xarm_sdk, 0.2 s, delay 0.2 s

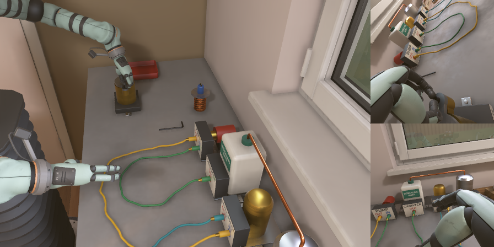R 382 -241 245, 36 70 -61, 89 -45 2, 81, tips 13 -10 103, 18 89 104, 3 90 105. L 464 287 112, -1 2 -100, -55 83 2, 0, tips 13 -32 90, 16 -47 92, 6 -38 52. Base. Camera 473 -739 751, 16 76 -63, 98 -20 1
right.set_servo_cartesian([382.4, -240.6, 245.0, 178.3, -52.1, 64.8])
right.set_gripper_position(850)
right.move_thumb(12.6, -10.3, 103.3)
right.move_index(17.8, 89.0, 104.3)
right.move_middle(3.4, 89.6, 105.3)
left.set_servo_cartesian([463.8, 287.4, 112.1, 179.0, 0.1, -146.5])
left.set_gripper_position(0)
left.move_thumb(12.6, -31.7, 89.7)
left.move_index(15.8, -46.9, 91.7)
left.move_middle(5.7, -38.1, 52.2)
base.move(0.0, 0.0, 0.0)

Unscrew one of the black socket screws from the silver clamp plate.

right.set_servo_cartesian([382.7, -239.7, 245.2, 178.2, -52.0, 64.9])
left.set_servo_cartesian([459.4, 287.0, 110.5, 179.6, 0.1, -94.1])
left.set_gripper_position(5)
left.move_thumb(16.4, -43.5, 82.2)
left.move_index(18.4, -32.8, 82.4)
left.move_middle(5.7, -38.2, 52.1)
base.move(-0.1, 0.1, 0.0)
